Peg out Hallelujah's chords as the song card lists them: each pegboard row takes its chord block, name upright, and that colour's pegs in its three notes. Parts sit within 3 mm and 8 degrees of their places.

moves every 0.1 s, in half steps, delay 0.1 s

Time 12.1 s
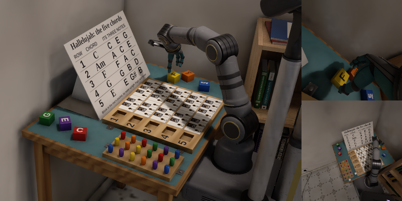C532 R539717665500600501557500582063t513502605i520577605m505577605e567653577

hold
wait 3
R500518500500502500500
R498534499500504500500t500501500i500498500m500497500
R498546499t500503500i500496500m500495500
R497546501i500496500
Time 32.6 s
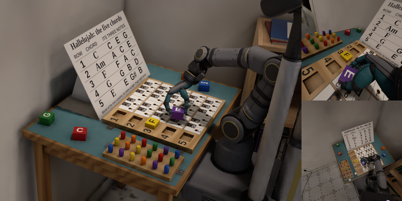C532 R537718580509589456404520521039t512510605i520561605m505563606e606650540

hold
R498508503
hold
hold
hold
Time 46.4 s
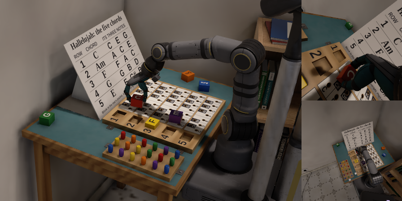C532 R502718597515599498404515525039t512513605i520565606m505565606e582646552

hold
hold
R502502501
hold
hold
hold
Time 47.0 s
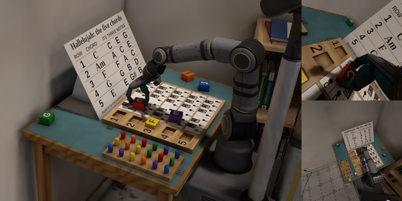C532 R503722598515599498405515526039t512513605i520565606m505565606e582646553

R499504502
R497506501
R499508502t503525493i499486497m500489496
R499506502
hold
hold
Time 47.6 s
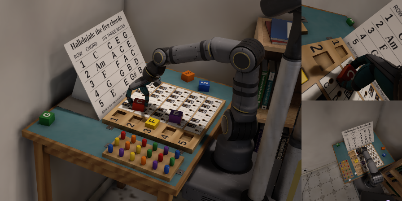C532 R503723598515599498405515526039t513513604i520564606m506565605e582646553

R500500500
hold
hold
Rt501513498i499493499m500494499
Rt500499500i500499500m500499500
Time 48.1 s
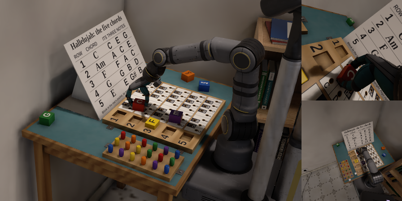C532 R503723598515599498405515526039t513513604i520564606m506565605e582646553

R500498500i500501500m500501500
R500494500t500499500i500502500m500502500
R499484502t500499500i500503500m500503500
R501470503501500503500t501500500i500501500m500501500
R503454502501496513500t500494500i500506500m500506500
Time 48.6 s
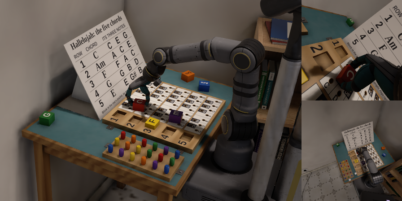C532 R503721598515599498405515526045t512510604i520567606m506568605e582646553

R507444500503494524500t500491500i500510500m500510500e516506441
R509450501501492527500m500509500e517506444
R508464503501494523500e514506459
hold
hold
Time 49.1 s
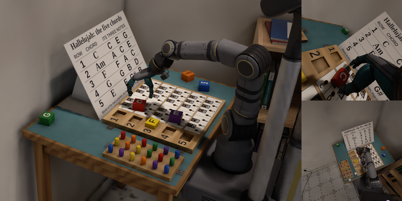C532 R504712598501600500403502522063t512502604i520577606m506577605e585647544

hold
hold
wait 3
R500518500
R501536498t500504500i500498500m499497500
R501548498t500507500i500496500m499495500
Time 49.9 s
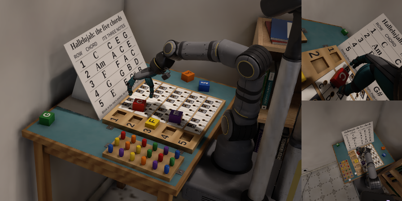C532 R504713598500600500402500522063t512501604i520577606m506577605e585647543

R502546501
R501536503t500506500i500496500m500495500
R501524503t500505500i500496500m500495500
Rt500505500i500496500m500495500
Rt500505500i500496500m500495500
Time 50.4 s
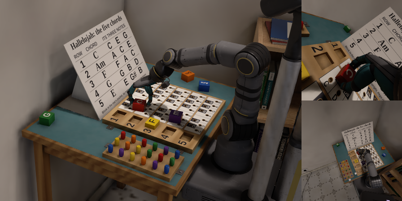C532 R504721598500600500402500522048t513510604i520571606m505570605e585646546

Rt500504500i500495500m500495500
Rt500504500i500495500m500495500
Rt500499500i500495500m501500500
R500498500t500503500i499499500m500498500
R500494500t501510499i499497500m500496499
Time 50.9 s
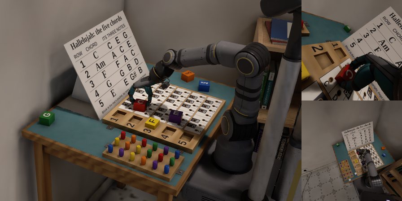C532 R504721598500600500402500522042t513511604i520566606m506566606e585646547

R498486499t501517497i499494499m500492498
R496472499500496500500t501517497i499493499
R491460496499490502500t501517497i499491499m500491498
R482460490498470503500
R472468484495450507500m499490498
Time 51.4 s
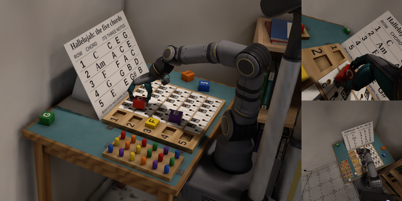C532 R504717597500600500402500519039t513514604i520566606m506566605e585646545

R466482482493434507500
R465490481490426508500
R466496482490424508500
R468496483488424507500
R470498484489424505500
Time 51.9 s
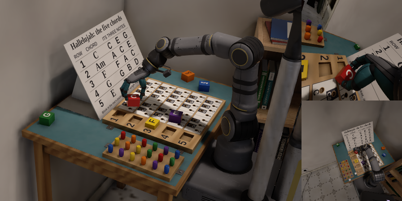C532 R497713593497600494404495473039t513514604i520566606m505565606e582646558

R470500484488424504500
R468502483489424502500
R466504482489424502500e446548601
R463508480488424499500
R463514480488428499500
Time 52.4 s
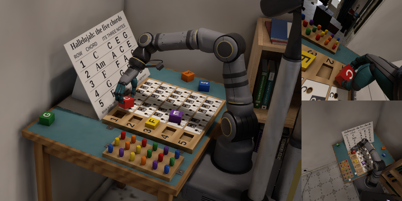C532 R491714589501599485431490428039t513514604i520566606m505565606e574651578

R466524482491446499500
R474532485496466499500
R487528491t500517497m500492498
hold
R498506499
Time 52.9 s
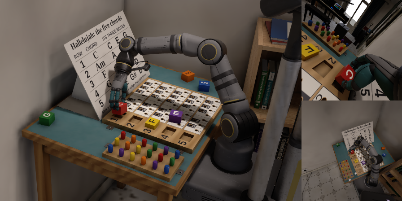C532 R485719586507598482457486411039t512514604i520566606m505565606e562662590

hold
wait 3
R500504500497496501500
R499508497496494502500
R499510497
R498510499499496502500
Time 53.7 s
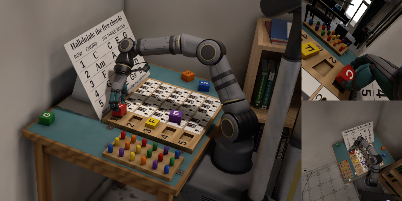C532 R485720586506598481458485410039t512514604i520566606m505565606e561663591

R497508505
R496506509
R496504509503500502500
R499502504508500503500
R501504498517500507500
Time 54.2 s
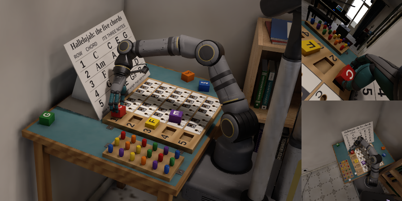C532 R484721587506598481459485410039t512514604i520566606m505565606e561664592

R505506493523500509500
R504510491527500511500
R504514491525500510500
R503518492517500507500
R502520494
